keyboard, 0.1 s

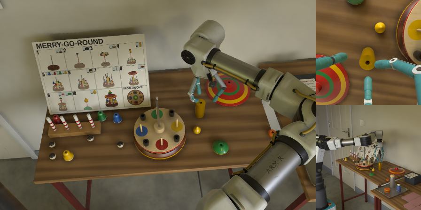R 123 859 648, 1 100 1, -95 0 31, 47, tips 0 -50 200, 17 10 199, -17 9 199. Base. Camera 979, -4 81 58, 100 4 0

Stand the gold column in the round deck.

> f1 x1
